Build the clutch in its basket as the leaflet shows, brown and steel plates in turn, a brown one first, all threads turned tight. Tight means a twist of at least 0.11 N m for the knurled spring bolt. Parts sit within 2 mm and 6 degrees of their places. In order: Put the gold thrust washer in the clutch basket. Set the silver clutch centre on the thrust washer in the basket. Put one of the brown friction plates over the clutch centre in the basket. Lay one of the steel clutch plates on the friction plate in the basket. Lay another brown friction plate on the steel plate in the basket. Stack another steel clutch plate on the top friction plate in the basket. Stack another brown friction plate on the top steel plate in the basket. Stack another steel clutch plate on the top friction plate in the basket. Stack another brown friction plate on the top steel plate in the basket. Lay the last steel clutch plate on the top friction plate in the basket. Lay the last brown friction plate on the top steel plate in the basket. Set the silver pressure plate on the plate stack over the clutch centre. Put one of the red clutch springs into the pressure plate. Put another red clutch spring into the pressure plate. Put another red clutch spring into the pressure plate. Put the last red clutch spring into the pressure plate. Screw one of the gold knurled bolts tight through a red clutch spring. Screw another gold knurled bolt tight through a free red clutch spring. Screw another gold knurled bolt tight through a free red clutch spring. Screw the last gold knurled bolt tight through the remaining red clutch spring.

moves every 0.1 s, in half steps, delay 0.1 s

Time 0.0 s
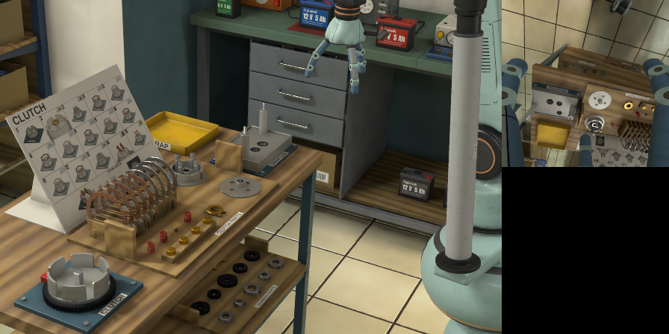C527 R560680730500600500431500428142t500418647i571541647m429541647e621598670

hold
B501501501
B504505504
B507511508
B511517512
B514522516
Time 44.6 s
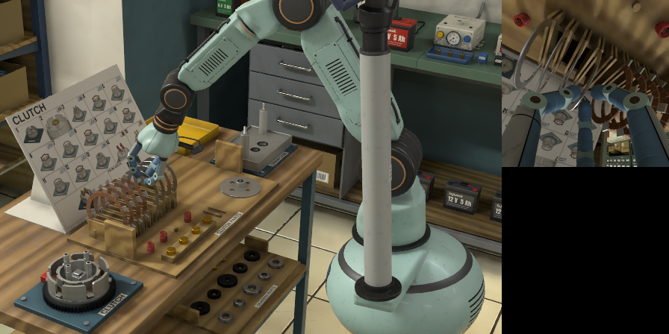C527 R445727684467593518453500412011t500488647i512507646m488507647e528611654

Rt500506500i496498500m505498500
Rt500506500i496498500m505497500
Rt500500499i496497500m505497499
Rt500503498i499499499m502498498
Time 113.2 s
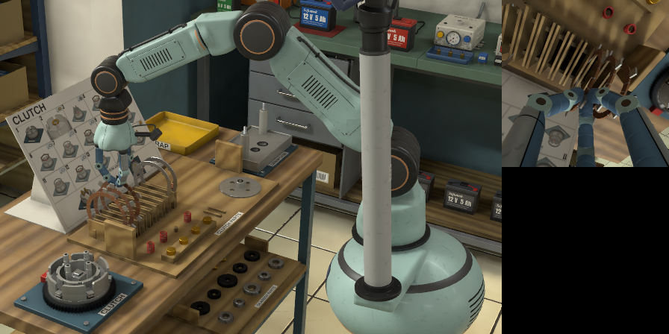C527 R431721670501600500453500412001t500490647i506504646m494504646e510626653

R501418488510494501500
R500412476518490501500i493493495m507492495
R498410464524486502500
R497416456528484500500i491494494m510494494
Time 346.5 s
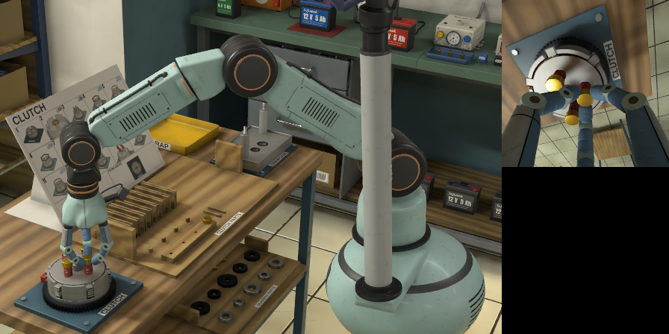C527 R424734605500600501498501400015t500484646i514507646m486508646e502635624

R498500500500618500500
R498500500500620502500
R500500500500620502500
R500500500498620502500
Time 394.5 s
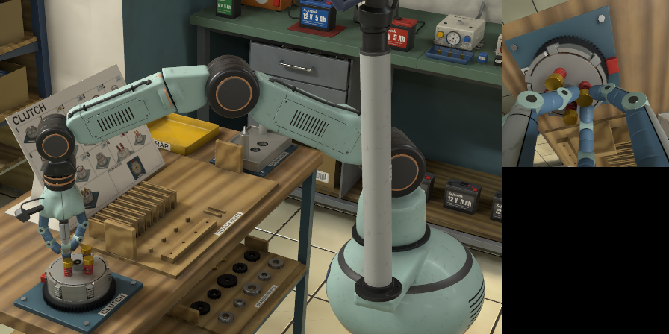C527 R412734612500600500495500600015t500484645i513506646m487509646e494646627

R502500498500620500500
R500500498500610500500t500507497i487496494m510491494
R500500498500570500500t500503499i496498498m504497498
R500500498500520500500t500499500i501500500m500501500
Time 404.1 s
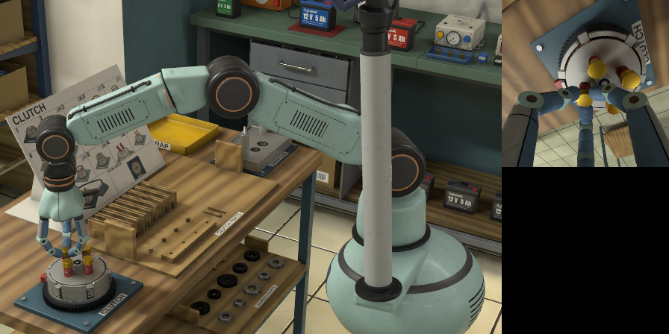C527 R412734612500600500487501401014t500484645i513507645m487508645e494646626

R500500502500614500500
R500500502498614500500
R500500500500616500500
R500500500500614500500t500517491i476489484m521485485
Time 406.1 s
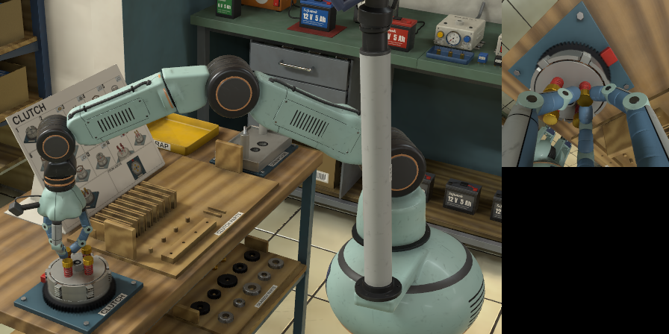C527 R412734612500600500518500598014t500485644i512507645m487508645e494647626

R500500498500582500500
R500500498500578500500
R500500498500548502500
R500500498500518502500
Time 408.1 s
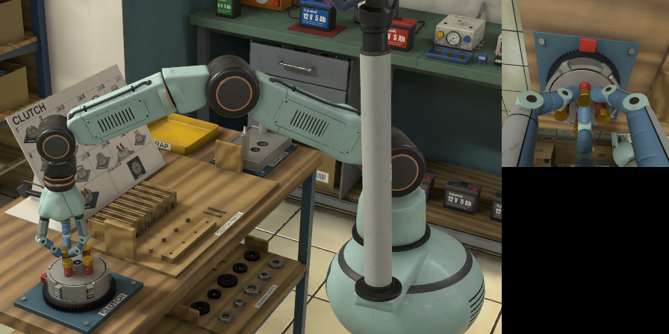C527 R412734612500600500578500563017t500483645i513509646m485508645e494646626

hold
R500500500
R500498500
R500492500
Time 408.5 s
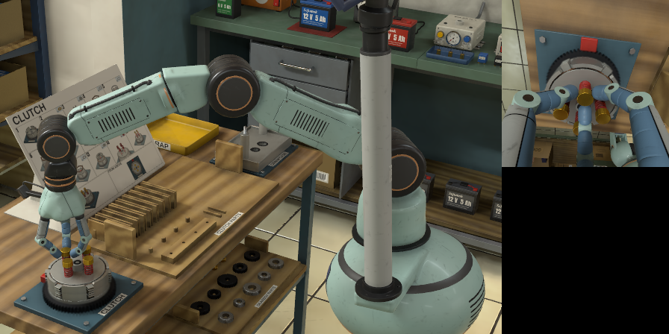C527 R412734612500600500578500563021t500481645i515510645m483509645e494646626

R500486500t500497502i502500501m498502502
R500484500i504501501
R500486500500492500500
R500492500500454500500
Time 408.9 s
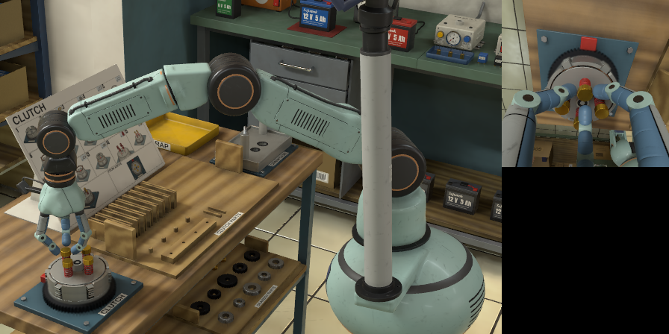C527 R412731612500600500576500565026t500478647i518510646m481511647e495645626

R500496500500416498500
R500498500500396498500
R500500500500390500500
R500502500500392500500
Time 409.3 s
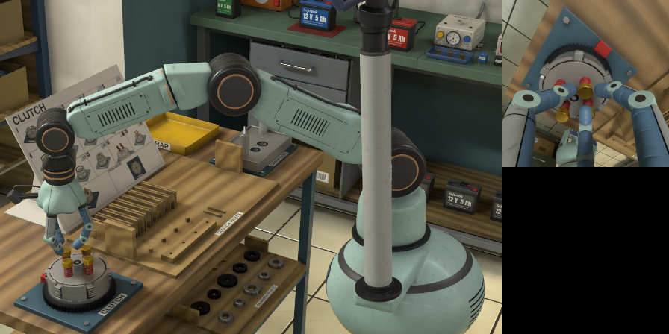C527 R412731612500600500515500599027t500478647i519511646m481511647e495645626

R500500500500392500500
R500500500500390500500
R500500500500392500500
R500500500500390498500
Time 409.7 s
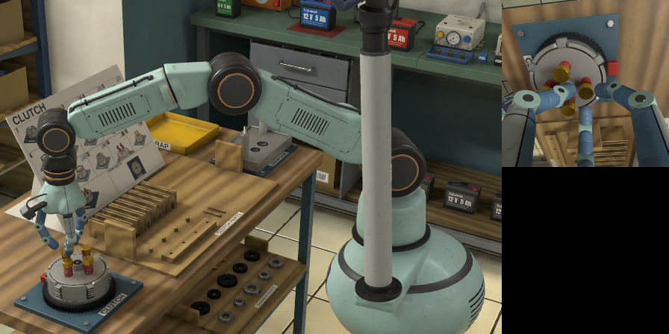C527 R412731612500600500438500578027t500478647i519511646m481511647e495645626

R498500500500390498500
R500500500500392500500
R500500502500398500500
R500500502500436500500
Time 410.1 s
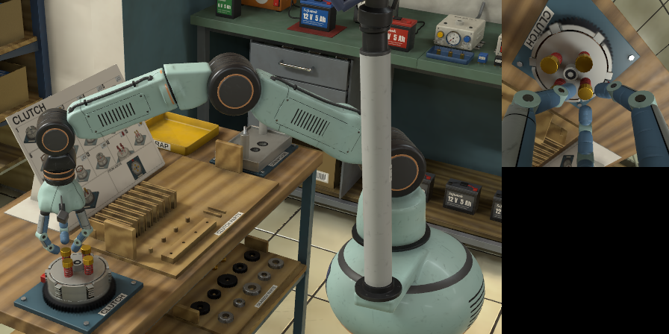C527 R412730612500600500400500510027t500478647i519511646m481511647e495645627

hold
hold
hold
R500514498
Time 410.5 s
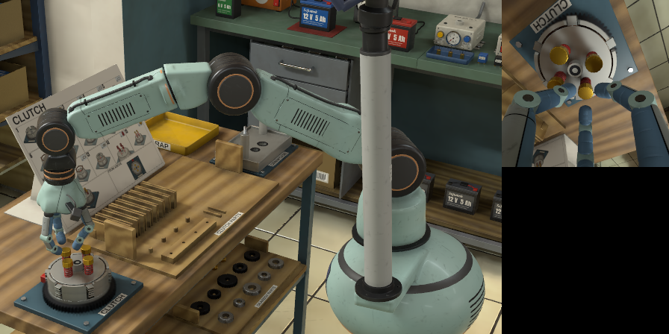C527 R412731612500600500400500500027t500478647i519511646m481511647e495645627

R500524498
R500520498
hold
hold
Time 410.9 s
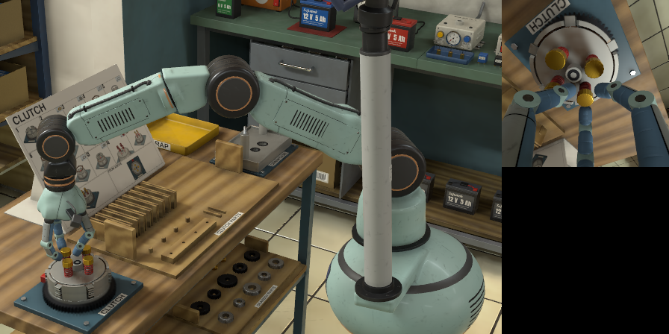C527 R412734612500600500400500501027t500478647i519511646m481511647e494646626

Rt500505500i496498500m505497500
hold
Rt500505500i496498500m505497500
Rt500505500i496498500m501499499
Rt500501500i496498500
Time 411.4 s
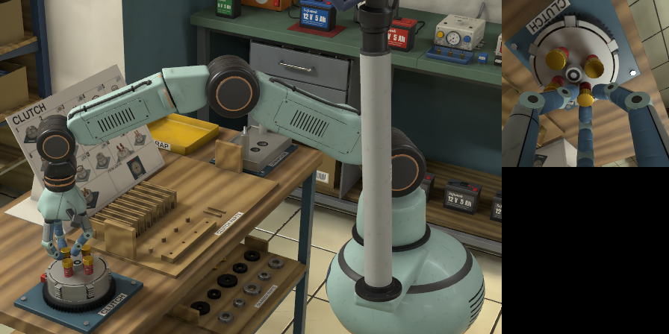C527 R412734612500600500400500501018t500483647i515509647m485509647e494646626

Rt500505498i495497498m507496497
Rt500513493i485491491m519489490
Rt500518490i479488486m524486485
hold
Rm522487486
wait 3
R500498500500530500500
R500498500500562500500
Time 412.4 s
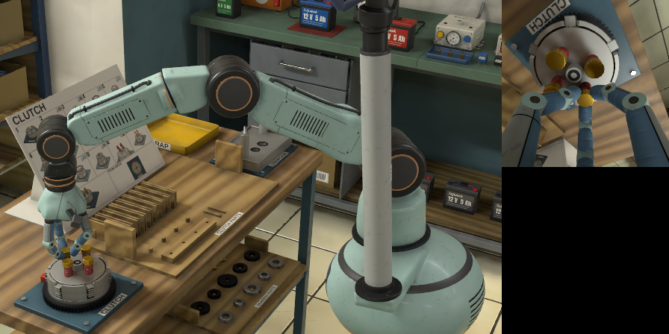C527 R412734612500600500400500503015t500485646i513507646m486508647e494646626

R500498500500574500500
R500498500500568500500t500519490i477488484m525486484
R500498500500542500500t500521488i474486481m527484481
Rt500520489i475487483m526485483
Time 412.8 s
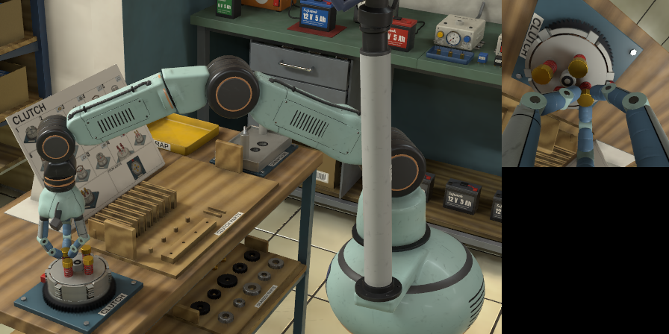C527 R412734612500600500414500551014t500485646i513507646m486508646e494647626

Rt500516491i479490486m521487486
hold
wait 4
R500496500
hold
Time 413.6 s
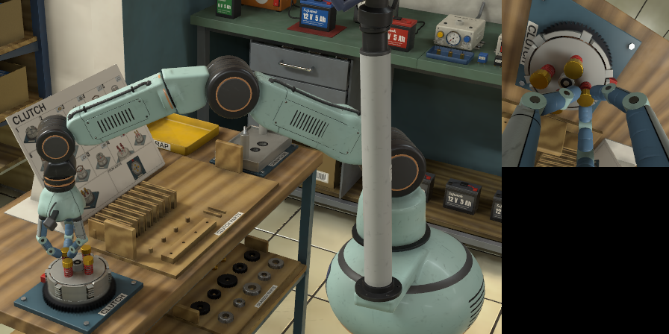C527 R412734612500600500415500553015t500485646i513507646m486508647e494647626

hold
R500498500500536500500
R500498500500570500500
R500498500500582502500t500518490i478489485m523487485
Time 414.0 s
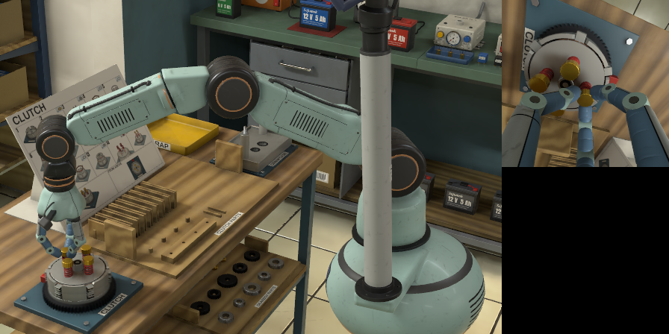C527 R412734612501600500432500573015t500485646i513507646m486508647e494647626

R502496500500578502500t500520489i475488483m526485483
R502496500500548500500t500522487i473486480m528483480
Rt500523486i471486479m529483478
R500498500500502500500t500521488i474487482m527484481
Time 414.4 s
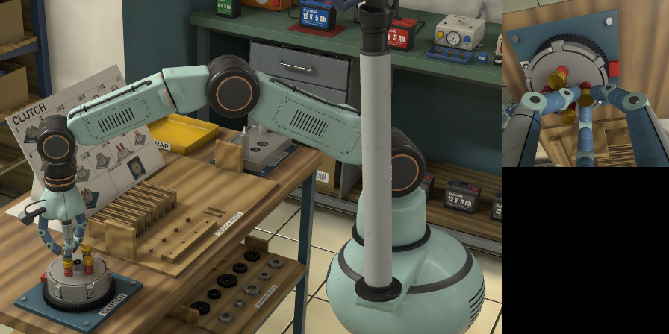C527 R412734612500600500463500593014t500485646i513507646m486508647e494646626

Rt500516491i479490486m522487486
R500498500500506500500
R500498500500534500500
R500498500500566500500
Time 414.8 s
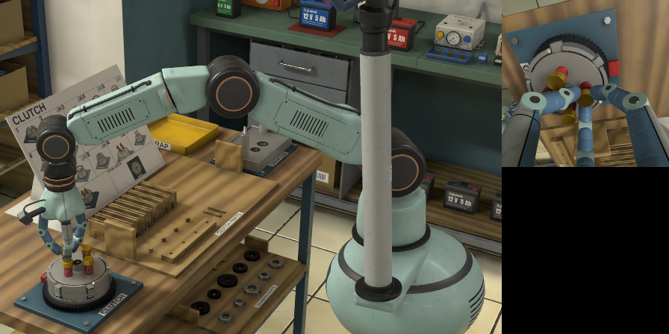C527 R412734612500600501473500596014t500485646i513507646m486508647e494647626

R500498500500582502500
R500498500500578502500
R500496498500548500500i477492486m520485486
Rt500517491i475492485m519482486
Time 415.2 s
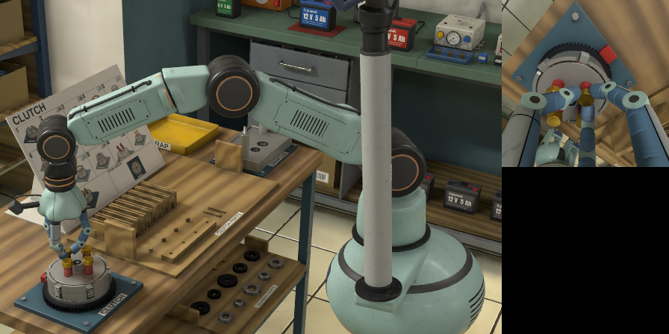C527 R412734612500600501523499597015t500485646i515505646m489511646e494647626

Rt500520489i471491482m521479483
R500498500t500522487i469490479m523477480
R500498500500506502500i468490478m524476479
R500498500500528502500t500522487i467490478
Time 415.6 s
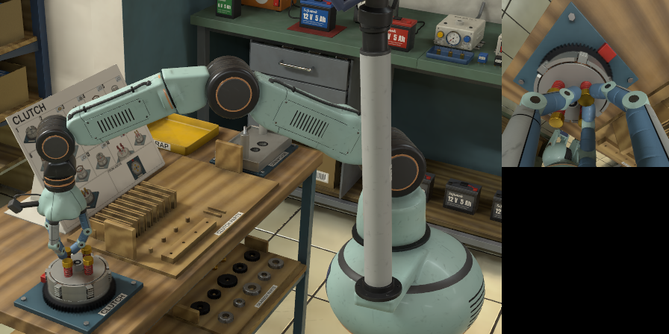C527 R412734612500600501525499597014t500486646i515505646m490511646e494646626

R500498500500546500500m523475479
R500498500498536500500
Ri466492478m521473479
R500498500500504502500
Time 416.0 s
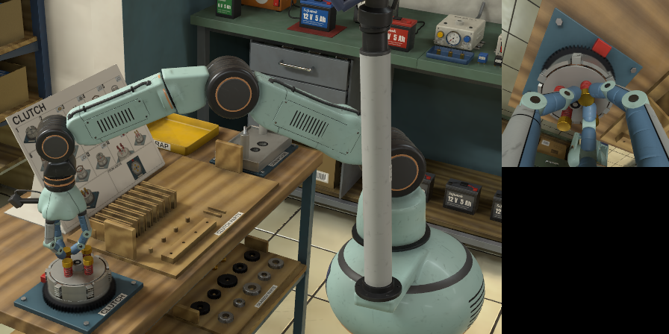C527 R412734612501600500546500589014t500486646i515504646m491512646e494647626

Ri466493477m521472478
hold
R498498498500492500500t501522486i465494477m520471478
R498498498500452500500
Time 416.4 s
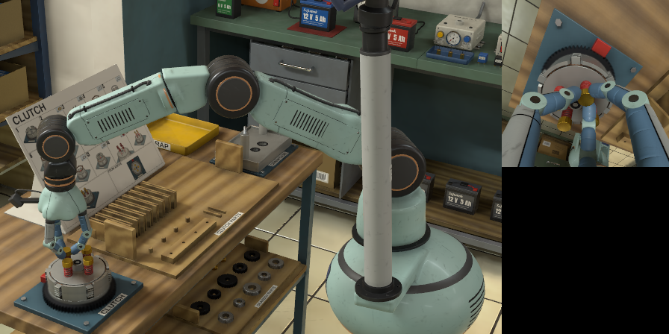C527 R412734612501600500544499590014t500486646i515505646m490511646e494647626

R496498496500418502500
R498498496500438502500
R500498496500476502500t501522487i469491478
Rt501522487i471489479m527476477
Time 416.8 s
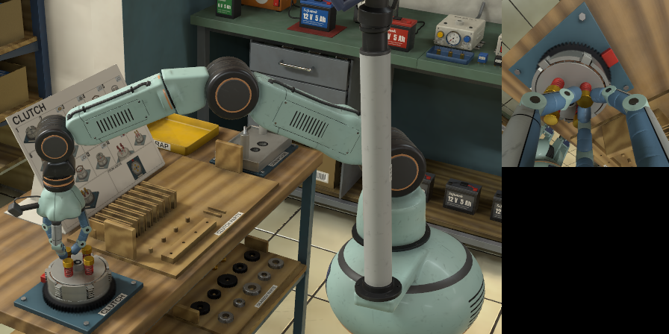C527 R411734612500600501504499600014t500486646i510510645m484507647e494647626

hold
hold
R500498496
Ri472488479m528477477
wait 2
R498498494
Ri473487480
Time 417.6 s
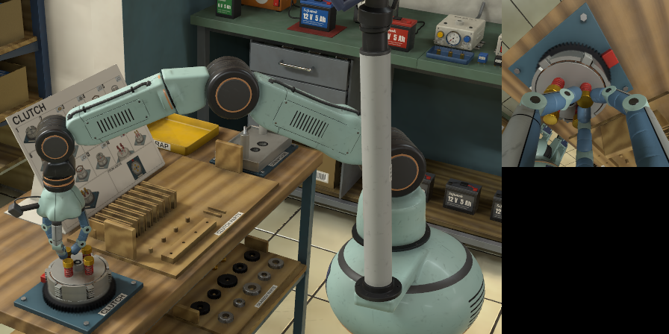C527 R411734612500600501504499600014t500486646i510509645m484507647e494647626

hold
Rt500521488m529478477
hold
hold
R498500494
R499500492
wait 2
R498498494t500516492i479489486m524483484
R498494494t500506498i492496496m509493496
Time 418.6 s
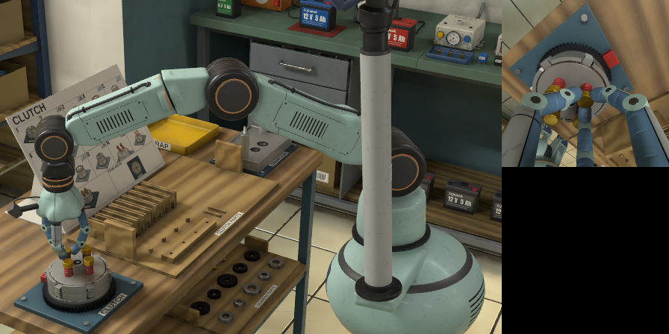C527 R411734611500600501504499600014t500486646i511509645m484508647e494648626

R498482494t500499500i501501500m499500500
R500466494
R511442491t500497499i501501499m499500499
R521428489t500491500i507503500m495503499
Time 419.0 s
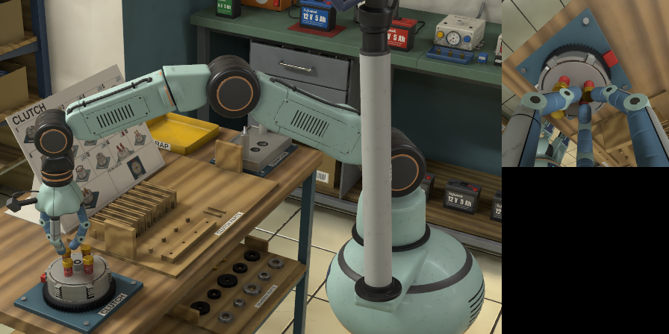C527 R412727610500600500505500600017t500485646i512510645m483509647e496644625

R525422488t500480501i518509501m485509500
R525424488t500480501i519509501m485509499
R519442489i514506501
R515462493
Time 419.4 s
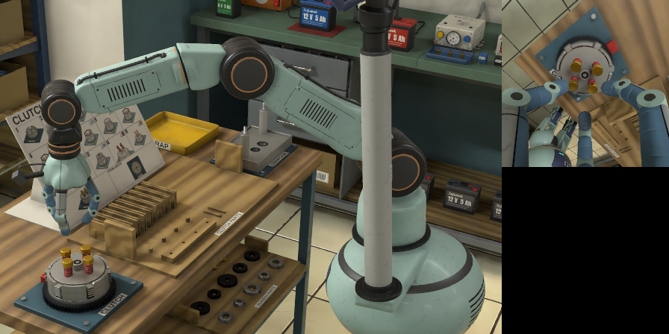C527 R417711607499600500505500600055t500464647i530518646m469517646e501635625

R508482497500500498500m499502500
R502492500
hold
hold
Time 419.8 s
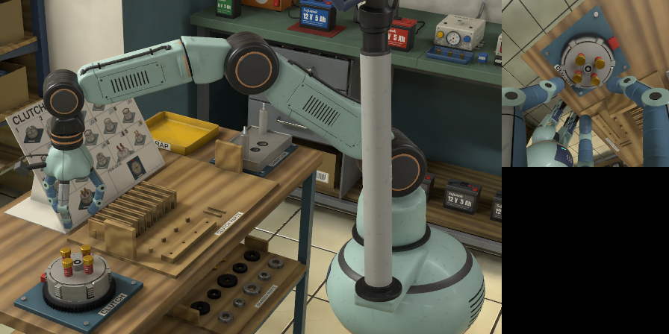C527 R418709607500600500505500600059t500462647i532519647m467519646e502634625

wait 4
R500502500
hold
hold
hold
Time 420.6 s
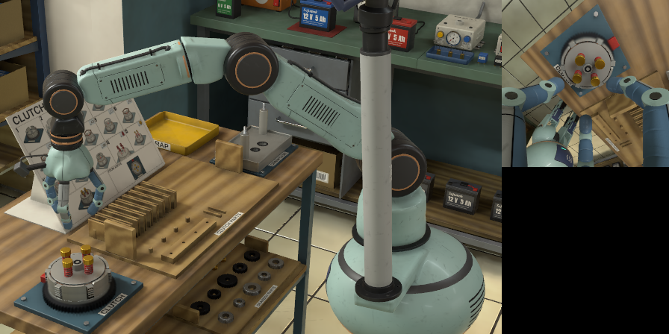C527 R418709607500600500505500600059t500462647i532519647m467519646e502634625

hold
hold
hold
hold
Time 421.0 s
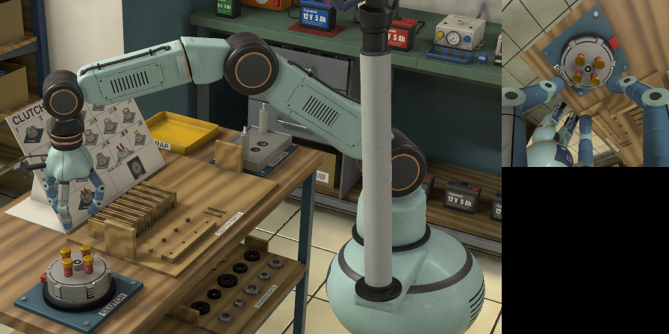C527 R418709607500600500505500600059t500462647i532519647m467519646e502634625

hold
hold
hold
hold
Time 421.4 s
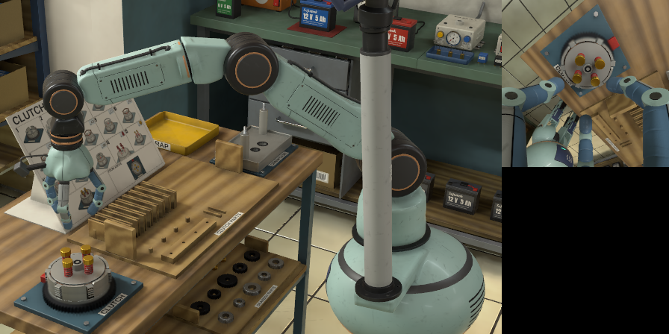C527 R418709607500600500505500600059t500462647i532519647m467519646e502634625

done
